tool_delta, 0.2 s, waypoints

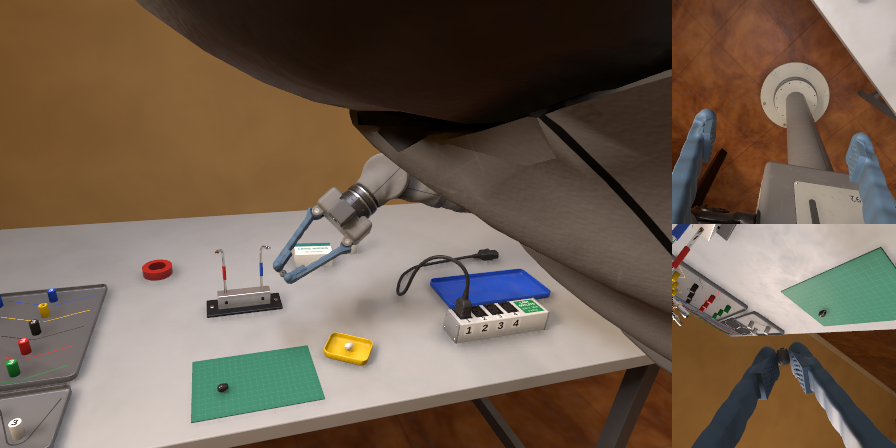R -69 383 659, -70 56 -44, 72 53 -46, 11. L 157 96 336, 0 100 0, 59 0 81, 124. Camera 530, 2 40 91, 100 -4 0

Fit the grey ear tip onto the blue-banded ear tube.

R516473483520484455495 L500500500500500500500
